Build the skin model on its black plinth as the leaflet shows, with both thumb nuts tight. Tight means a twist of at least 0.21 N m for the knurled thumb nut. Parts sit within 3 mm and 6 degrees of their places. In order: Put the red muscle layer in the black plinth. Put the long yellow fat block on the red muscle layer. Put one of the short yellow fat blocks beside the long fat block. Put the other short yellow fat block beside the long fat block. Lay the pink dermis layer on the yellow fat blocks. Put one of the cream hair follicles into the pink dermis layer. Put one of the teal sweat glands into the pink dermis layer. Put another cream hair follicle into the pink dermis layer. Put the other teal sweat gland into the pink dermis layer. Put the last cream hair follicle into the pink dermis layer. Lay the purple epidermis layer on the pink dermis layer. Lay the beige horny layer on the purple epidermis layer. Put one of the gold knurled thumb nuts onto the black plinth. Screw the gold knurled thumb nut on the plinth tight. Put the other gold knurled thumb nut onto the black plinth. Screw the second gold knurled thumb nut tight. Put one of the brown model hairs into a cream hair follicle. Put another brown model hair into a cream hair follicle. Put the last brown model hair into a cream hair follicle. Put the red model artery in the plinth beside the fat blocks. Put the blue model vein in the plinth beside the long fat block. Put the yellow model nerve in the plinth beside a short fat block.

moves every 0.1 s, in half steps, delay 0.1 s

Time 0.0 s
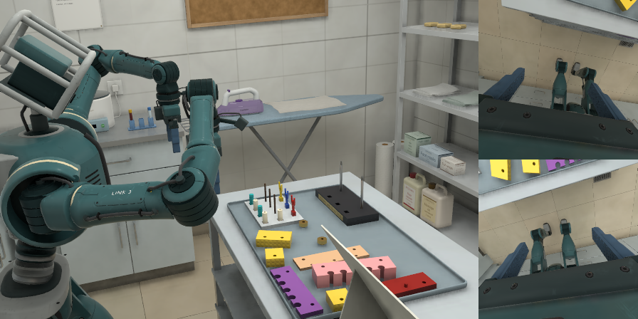C519 R480611521499600500525500403110e476588453 L448611602499600500525500403110e387550645

hold
B501500498
B502501491
B504503482
B506504473
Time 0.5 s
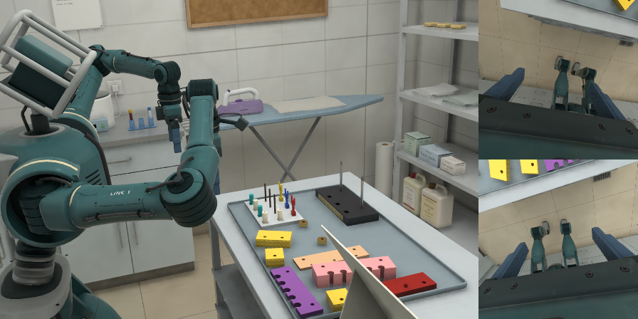C519 R480611519499600500523500403110e476588452 L449611601499600500523500403110e388550645

B509505464
B511506456
B513508448
B514508442
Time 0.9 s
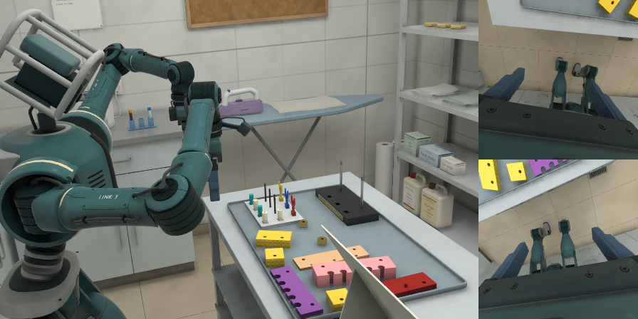C519 R482611510499600500512500401110e470588445 L461611595499600500511500401110e404550646

B515509436
B517510430
B518510426
B519510422
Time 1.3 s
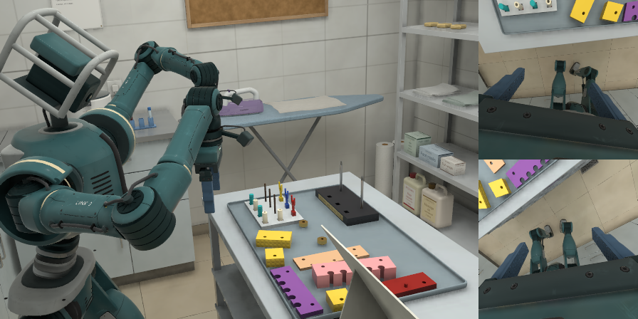C519 R482611497500600500495500400110e459588434 L476611584499600501494501400110e432550644

B520511420
B520511419
B520511419
B520511419
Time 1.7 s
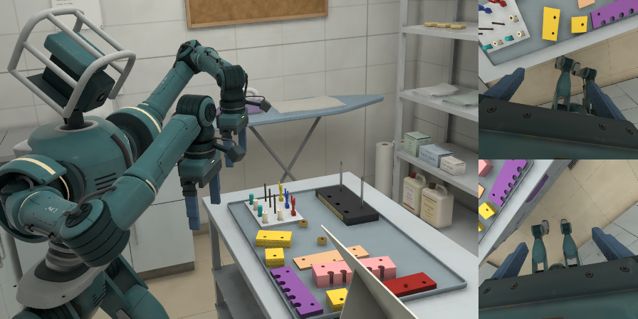C519 R479611477500600501468500405110e441588423 L497611562499600501468500405110e465550634

B520510421
B519510424
B518510427
B516509432
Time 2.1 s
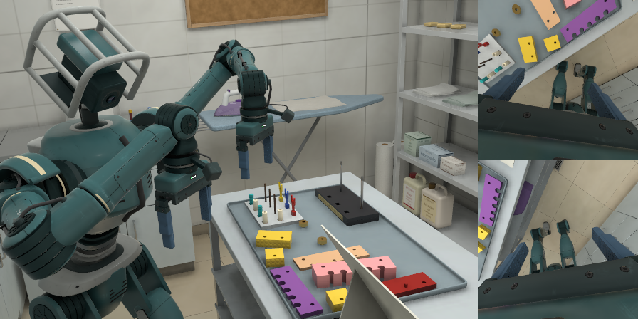C519 R471611460500600501446500416110e422588416 L509611538500600501446501416110e496550615

B515508437
B514508443
B512507451
B510506457
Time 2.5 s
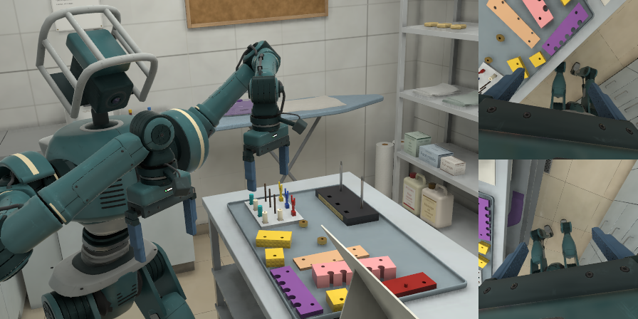C519 R463611448500600501432501427110e405588415 L514611519500600501432501427110e516550595

B508505466
B506504475
B504503484
B502501492
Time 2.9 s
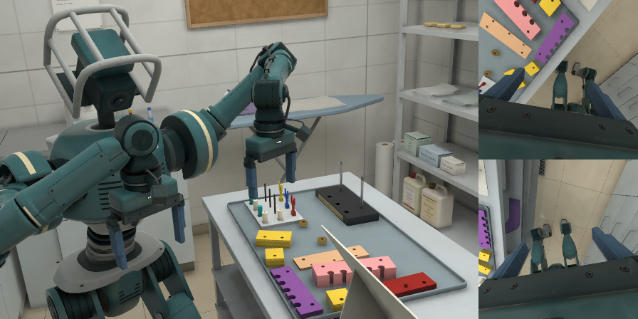C519 R458611443500600501425500434110e396588415 L516611508500600501425501434110e526550583

hold
hold
hold
hold
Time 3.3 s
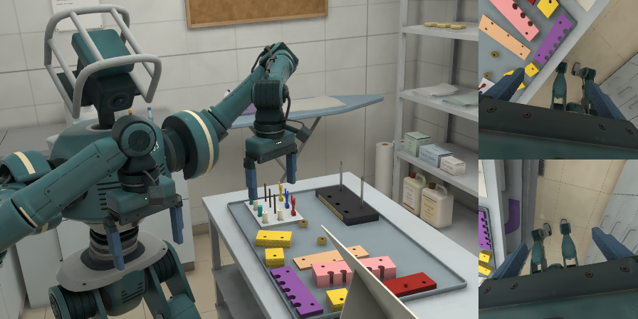C519 R457611443500600501425500434110e395588415 L516611507500600501424500435110e527550581

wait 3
L506498501
L515494504497500500500
L527492508496500498500e497502520
L538488512495502496500e494502526
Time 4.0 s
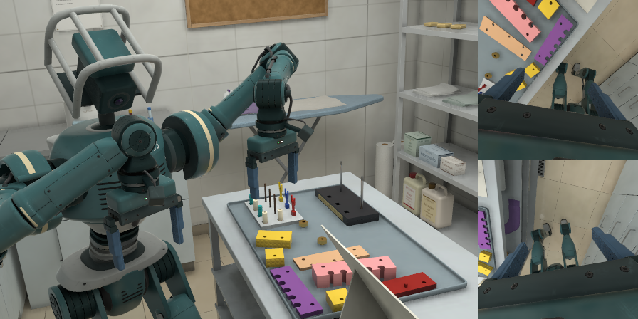C519 R457611442500600501425500434110e395588415 L517611508500600500424500435110e527550582

L550484516492502496500e494508536
L561480523491502494500e494512543
L571480531489504495500e493516549
L577480539488504494500e491522553
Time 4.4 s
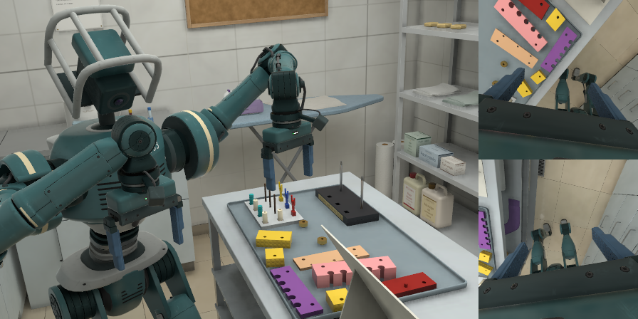C519 R457611443500600501425500434110e395588415 L528608511503600494423499436110e526552590

L582484547488506494500e492530557
L584488553488508494500e493536556
L587496561488510494500e495544555
L586506566489512495500e495552555
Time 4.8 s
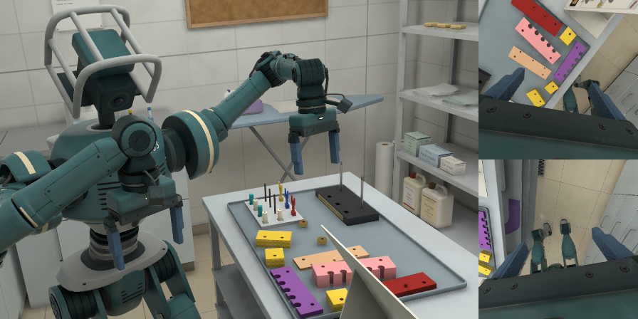C519 R457611443500600501425500434110e395588415 L545604521506599485420496440110e525559602

L583518569489516495500e498560548
L576530566489518495500e500564542
L571544562490522497500e504572534
L563556554493528497500e509576523
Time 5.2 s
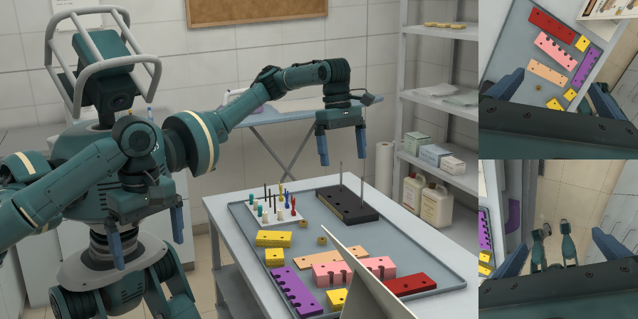C519 R457611443500600501425500434110e395588415 L561606533507597476415493448110e524572613

L555568539493532497500e514576510
L546578524496536498500e516576501
L537584508496542498500e524576488
L527586490498548497500e527576476
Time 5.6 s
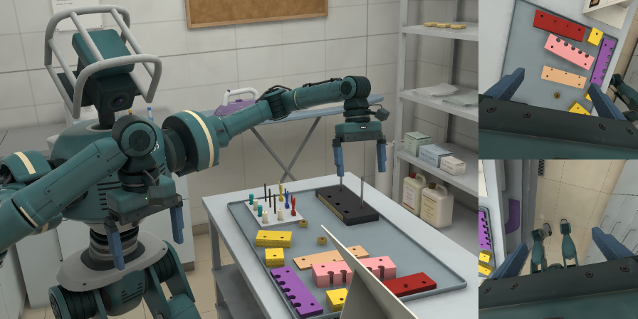C519 R457611443500600501425500434110e395588415 L575621544500595468404491472110e527589616

Re501500502 L520584473498552494500e528568463
L515578460500556493500e529556455
L512564447501556492500e531544444
L506558439503558490500e531538436
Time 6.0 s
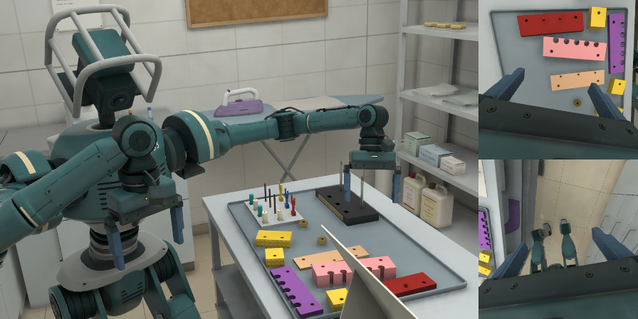C519 R457611443500600501425500434110e395588415 L580638540492594468400493506110e533603608

L504548436504558488500e530524435
L502538434505560487500e529512430
L505524438507558485500e526502430
L504514440508556484500e521496433
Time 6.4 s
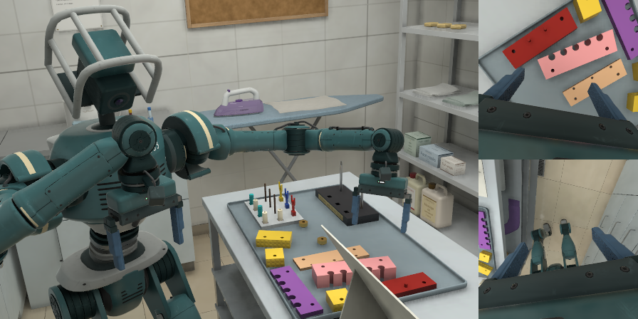C519 R457611443500600501425500434110e395588415 L581650525485596476415500553110e540609593

L505506445508552484500e518490438
L505498452508546484500e515486442
L507492458510542486500e510484449
L509490464510538486500e510480451
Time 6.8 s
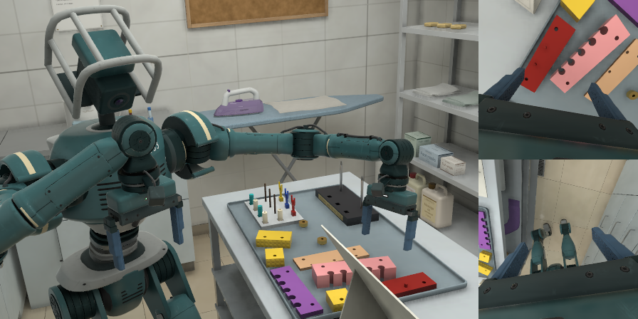C519 R457611443500600501425500434110e395588415 L582652515488598487439503579110e544607579

L510488469510532486500e507476461
L508486477509526489500
L507486483507522490500
L505490487505516494500
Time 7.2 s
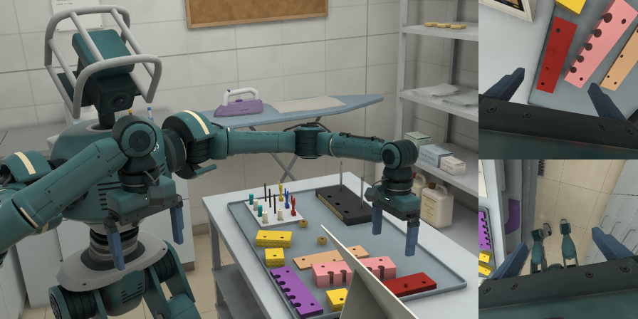C519 R457611443500600501425500434110e395588415 L584650507496600496463502593110e545603570

L503494490502508496500
hold
hold
L501502502500500500460
